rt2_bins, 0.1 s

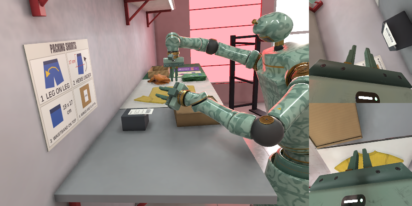R 638 -186 174, 1 1 -100, 100 9 1, 14. L 696 94 173, 79 -61 6, 45 50 -75, 26. Base. Camera 603 1116 435, 11 -95 -29, -99 -10 -7

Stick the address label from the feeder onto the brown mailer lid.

0 128 128 128 128 128 128 224 132 130 118 109 151 137 194 128 128 128
